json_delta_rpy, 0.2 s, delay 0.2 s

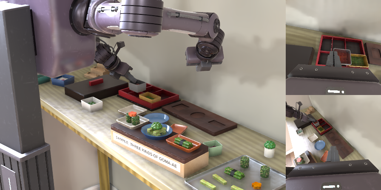R 376 -348 265, 53 55 -64, 72 -70 0, 0. L 529 97 85, 70 -15 -70, -16 -99 6, 2. Base. Camera -832 -1171 733, 70 62 -36, 66 -75 -3

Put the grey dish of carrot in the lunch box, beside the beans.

{"left": {"position": {"x": -0.7, "y": -0.1, "z": -15.5}, "grip": 0.00}}
